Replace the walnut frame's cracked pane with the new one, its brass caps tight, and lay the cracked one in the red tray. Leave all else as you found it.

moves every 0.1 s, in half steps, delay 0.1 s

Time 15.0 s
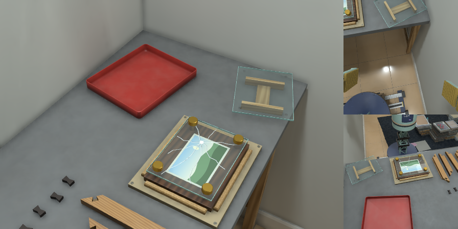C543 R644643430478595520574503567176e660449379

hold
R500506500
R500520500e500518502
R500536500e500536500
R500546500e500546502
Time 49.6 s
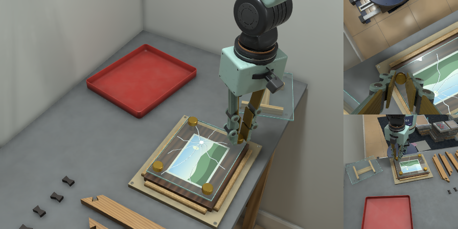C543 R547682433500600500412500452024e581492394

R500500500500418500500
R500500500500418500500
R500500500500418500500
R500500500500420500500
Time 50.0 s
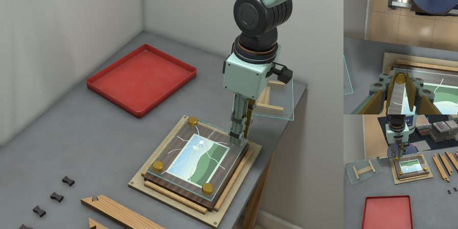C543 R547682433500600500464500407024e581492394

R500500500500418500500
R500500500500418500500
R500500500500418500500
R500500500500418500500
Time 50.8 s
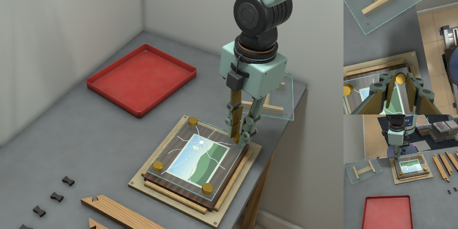C543 R547682433500600500570500429024e581492394

R500500500500418500500
R500500500500418500500
R500500500500418500500
R500500500500424500510
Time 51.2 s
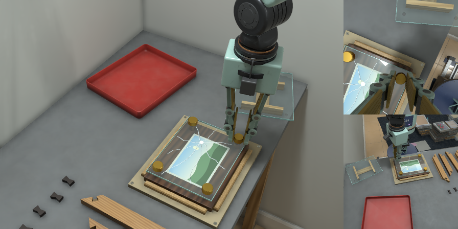C543 R547682433500600499600500490024e581492394

R500500500500452500509
hold
hold
hold
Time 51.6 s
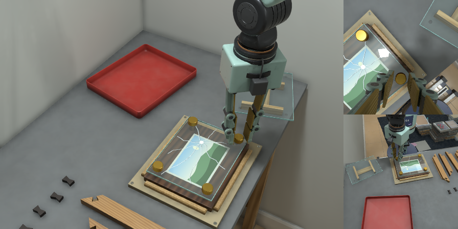C543 R547682433500600500598500520033e581492394

hold
hold
hold
R500500500500534500500
R500500500500568500500
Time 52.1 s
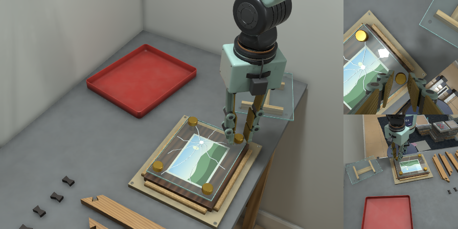C543 R547682433500600500600500510033e581492394

R500500500500582500500
R500500500502582500500
R500500500502582500500
R500500498500582500500
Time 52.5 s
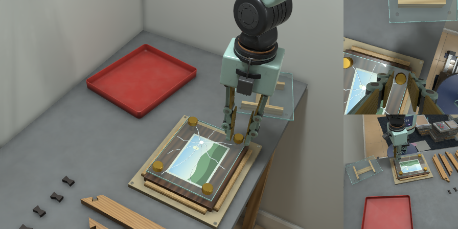C543 R547682433500600500591500458033e581492394

R500500500500582500500
R500500500500582500500
R500500500500582500500
R500500500500582500500
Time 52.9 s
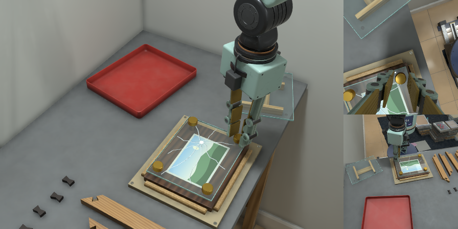C543 R547682433500600500542500409033e581492393

R500500500500582500500
R500500500500582500500
R500500500500582500500
R500500500500580500500
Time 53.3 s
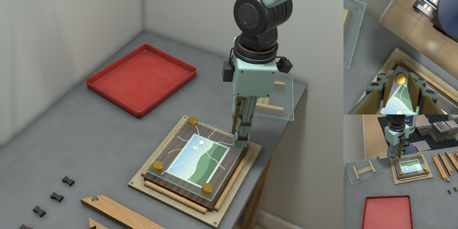C543 R547682433500600500482500402033e581492393

R500500500500582500500
R500500500500582500500
R500500500500582500500
R500500500500582500500
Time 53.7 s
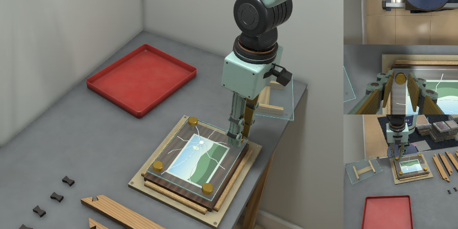C543 R547682433500600500429500430033e581492393

R500500500500582500500
R500500500500582500500
R500500500500582500500
R500500500500580500500
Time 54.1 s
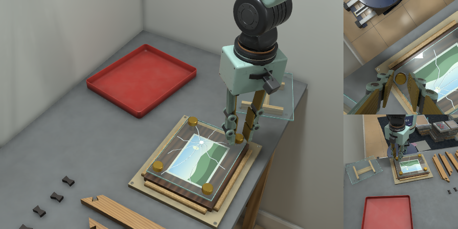C543 R547682433500600500401500484033e581492393

R500500500500580500500
R500500500500582500500
R500500500500582500500
R500500500500582500500
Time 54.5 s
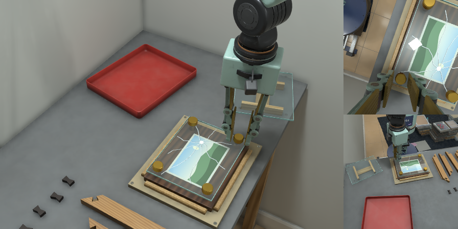C543 R547682433500600500410500544033e581492393

R500500500500582500500
R500500500500582500500
R500500500500582500500
R500500500500582500500
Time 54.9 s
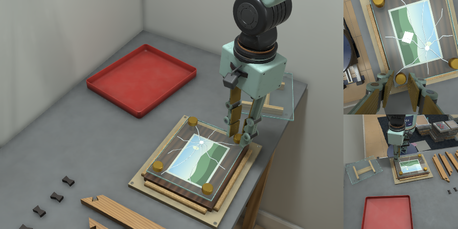C543 R547682433500600500452500588033e581492394

R500500500500582500500
R500500500500582500500
R500500500500582500500
R500500500500576500466
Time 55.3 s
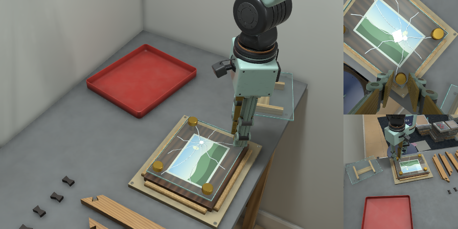C543 R547682433500600500512500599033e581492394

R500500500500546500500
R500500500500516500500
hold
hold
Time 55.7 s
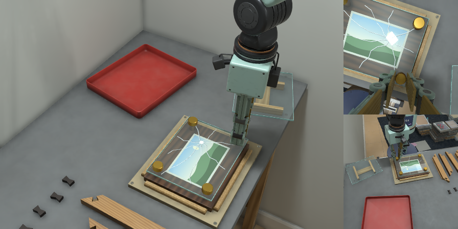C543 R547682433500600500533500594025e581492394

hold
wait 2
R500500500500466500500
R500500500500432500500
R500500500500418500500
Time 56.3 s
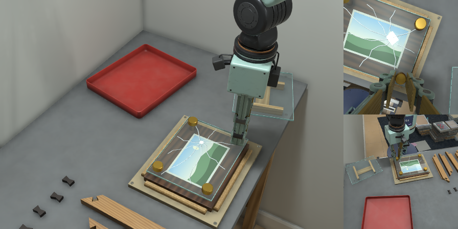C543 R547682433500600500524500597024e581492394

R500500500500418500500
R500500500500418500500
R500500500500418500500
R500500500500418500500
